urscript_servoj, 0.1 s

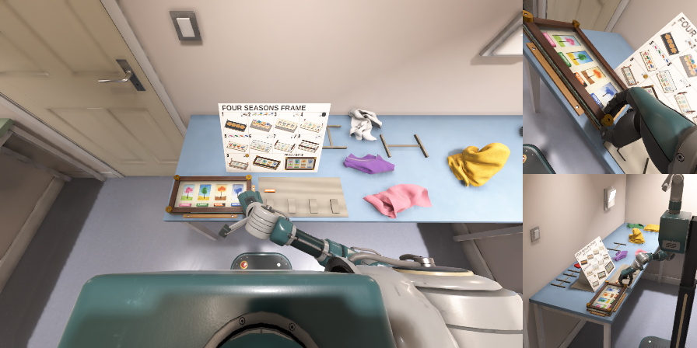R joints 4 25 -62 123 -10 -75 46, 312 53 836, 0 2 -100, 93 38 1, 28, tips 15 26 124, 24 69 125, 6 69 125, -10 40 66, -22 39 59. Torso joints 793. Base. Head 0 62. Camera 115 -3 1495, 47 0 -88, 0 -100 0
servoj([0.0719, 0.4304, -1.0799, 2.1529, -0.1830, -1.3167, 0.7993])
rq_move(181)
set_thumb([0.015, 0.026, 0.124])
set_index([0.024, 0.069, 0.125])
set_middle([0.006, 0.069, 0.125])
set_ring([-0.010, 0.040, 0.066])
set_little([-0.022, 0.039, 0.059])
set_torso([0.793])
set_base([0.000, 0.000, 0.0000])
set_head([0.0006, 1.0812])

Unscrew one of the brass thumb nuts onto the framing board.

servoj([-0.0198, 0.2941, -1.0495, 2.1102, -0.4248, -1.4792, 0.9869])
rq_move(180)
set_thumb([0.015, 0.025, 0.124])
set_index([0.024, 0.068, 0.125])
set_middle([0.006, 0.068, 0.125])
set_little([-0.021, 0.039, 0.058])
